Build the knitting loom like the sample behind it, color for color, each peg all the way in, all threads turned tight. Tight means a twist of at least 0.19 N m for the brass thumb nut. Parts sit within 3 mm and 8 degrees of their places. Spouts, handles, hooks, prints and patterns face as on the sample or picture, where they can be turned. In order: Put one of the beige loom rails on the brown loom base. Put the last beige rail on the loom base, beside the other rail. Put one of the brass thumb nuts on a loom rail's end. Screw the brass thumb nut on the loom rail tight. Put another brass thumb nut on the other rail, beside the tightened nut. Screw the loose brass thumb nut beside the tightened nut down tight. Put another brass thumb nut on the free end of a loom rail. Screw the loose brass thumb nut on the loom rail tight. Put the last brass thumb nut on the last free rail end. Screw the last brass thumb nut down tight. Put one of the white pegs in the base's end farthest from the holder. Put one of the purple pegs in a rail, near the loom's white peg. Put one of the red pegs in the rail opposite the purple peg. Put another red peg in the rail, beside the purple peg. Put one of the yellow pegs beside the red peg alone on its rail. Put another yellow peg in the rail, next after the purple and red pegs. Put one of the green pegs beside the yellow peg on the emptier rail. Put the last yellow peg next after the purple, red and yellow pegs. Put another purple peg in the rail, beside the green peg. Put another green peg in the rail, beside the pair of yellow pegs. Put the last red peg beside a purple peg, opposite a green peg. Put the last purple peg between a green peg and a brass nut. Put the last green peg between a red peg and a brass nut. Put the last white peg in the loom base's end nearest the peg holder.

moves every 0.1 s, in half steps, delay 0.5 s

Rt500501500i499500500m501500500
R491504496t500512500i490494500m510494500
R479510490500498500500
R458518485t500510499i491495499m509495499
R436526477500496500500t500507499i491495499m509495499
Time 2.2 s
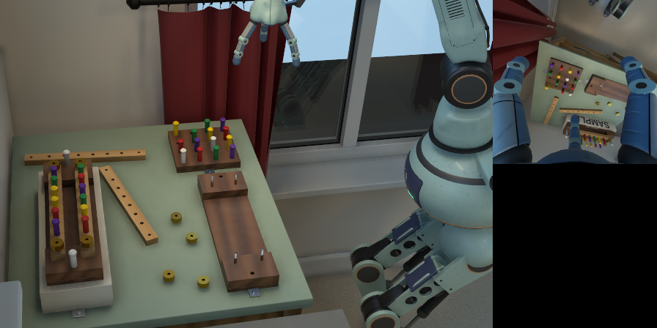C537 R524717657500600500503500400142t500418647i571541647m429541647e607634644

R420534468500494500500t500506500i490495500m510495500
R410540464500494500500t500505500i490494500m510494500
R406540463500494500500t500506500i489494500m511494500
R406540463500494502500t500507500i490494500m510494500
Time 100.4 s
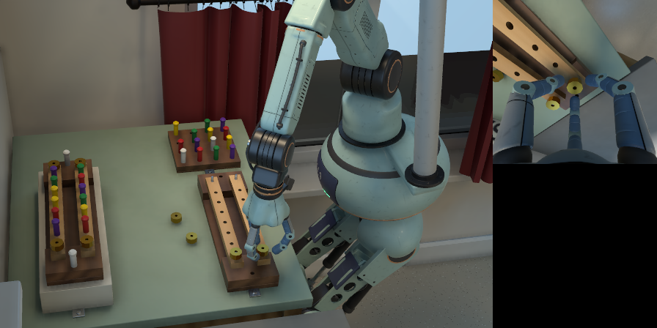C537 R522773543499600499554500416038t500473646i524514647m476513647e548647597

R500502500500398502500t500511500i490494500m510495500
R500500500500396502500t500504499i494497498m506497498
R500500500500406500500t500502500i497498500m503498500
R500500500500424500500t500504500i496498500m504497500
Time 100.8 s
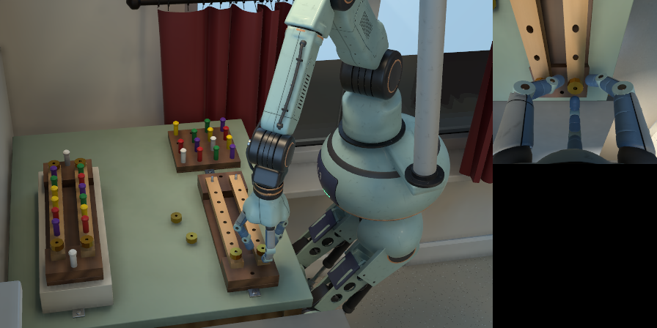C537 R522773543500600499597500478038t500473646i524514647m476513647e548647597

R500500500500450500500t500503501i497498501m503498501
R500500500t500504500i499499500m504498500
R500500500500496500500t500503498i494496497m506497497
Rt500510495i485491492m515492492
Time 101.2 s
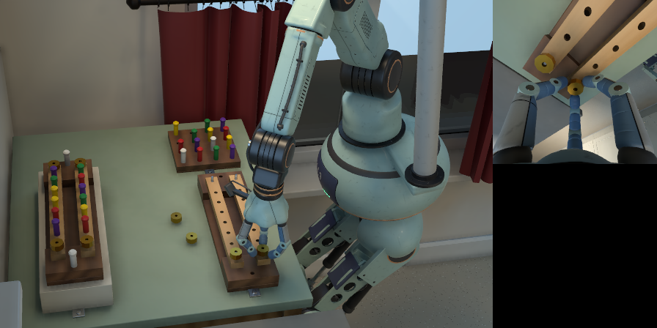C537 R522773543499600499586501552026t500480646i518510646m482511646e548647597

Rt500512494i482489490m517491490
R498500500500512500500
R498500498500532500500i484490491
R500500498500558500500t500512494i483489490m517490490
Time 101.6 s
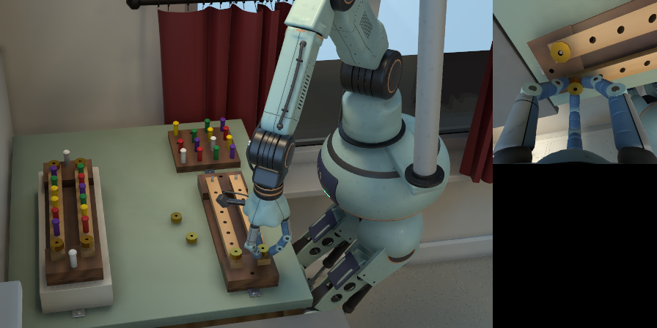C537 R523773543500600499559501580023t500481647i517511647m483509647e548647597

R500498498500586500500t500514493i481488488m519488488
R498498500500602500500t500516492i478487486m520487487
R498500500500608500500t500514493i480488488m518488489
R498498500500608500500t500516492i478487486m520487487
R500498500500608500500i477486485m521486486
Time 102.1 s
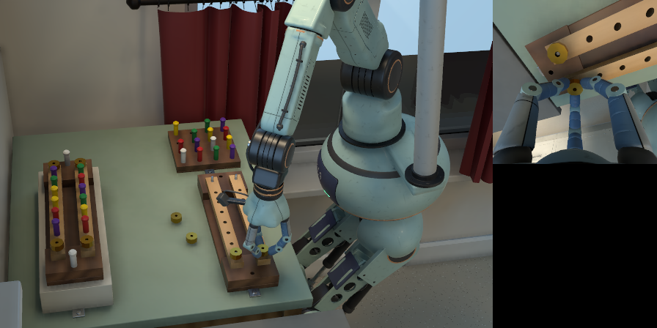C537 R523773543500600500567500574019t500483645i515510646m485509646e548647597

R500500500500608500500
R500498500500608500500t500517491
R500498500500608500500i477487485m520486486
R500500500500608500500
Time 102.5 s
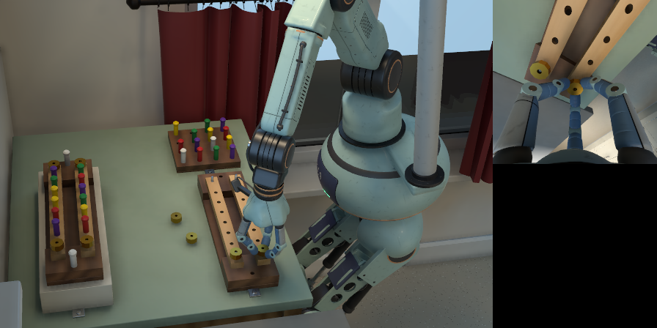C537 R523773543500600500599500513019t500483645i516509646m486509646e548647597

R500500500500608500500
R500498500498608500500
R500498500498608500500
R500498500500608500500
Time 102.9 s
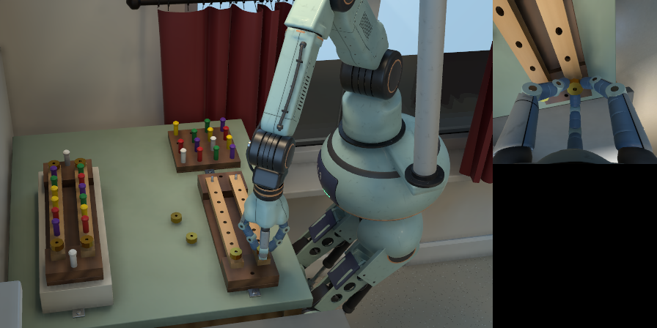C537 R523773543500600500584500445019t500483646i516509646m486509646e548647596

R500498500500608500500
R500500500500608500500
R500498500500608500500
R500498498498606500500
